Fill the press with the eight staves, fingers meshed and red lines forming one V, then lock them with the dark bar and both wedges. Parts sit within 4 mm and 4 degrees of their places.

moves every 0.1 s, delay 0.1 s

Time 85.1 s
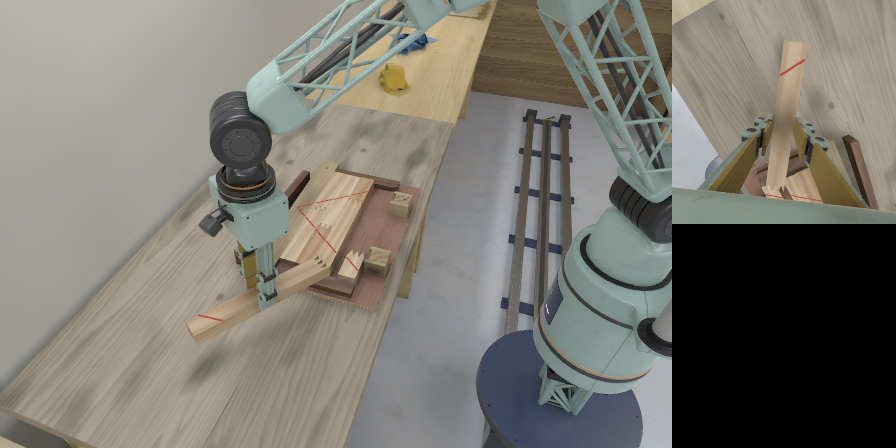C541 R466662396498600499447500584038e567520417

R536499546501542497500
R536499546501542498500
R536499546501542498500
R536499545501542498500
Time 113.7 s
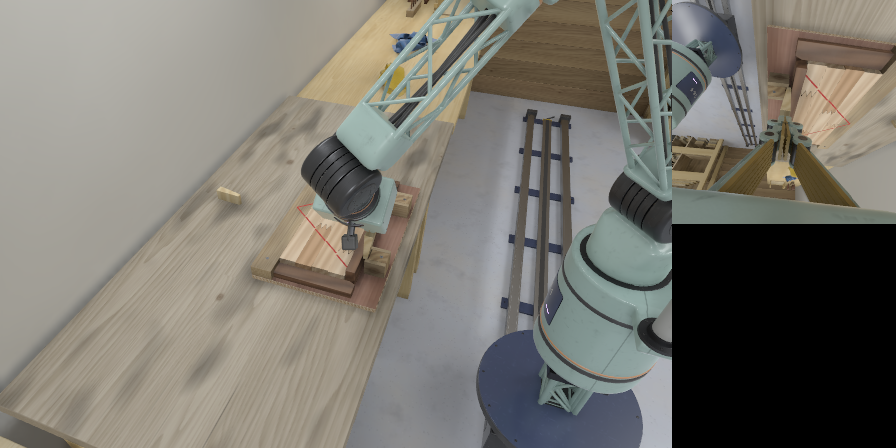C541 R518653432518581556406497534000e587507413

R501500503472500509500
R501500503473500509500
R501501502475500508500
R501502502479500507500
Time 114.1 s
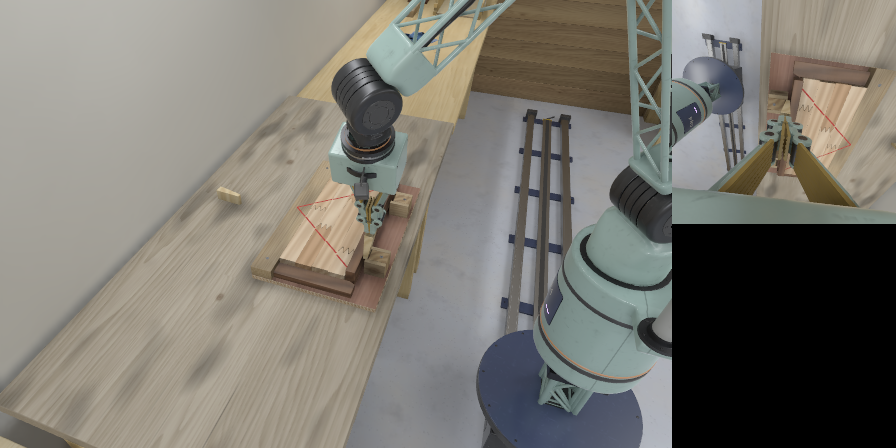C541 R519654433507597522406499534000e602496429

R500505502486500505500
R500509501493500503500
R499512500
R500512500
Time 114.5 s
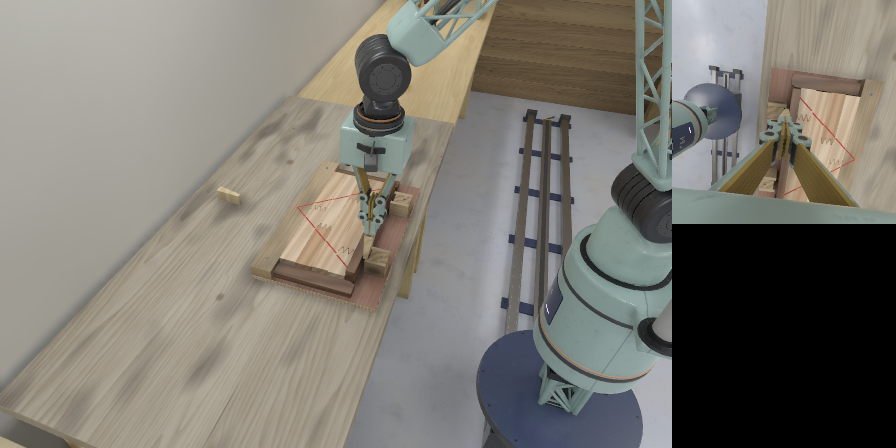C541 R519656434500600501406500534000e608493438

R501515500
R501519500
R501521500
R501521500
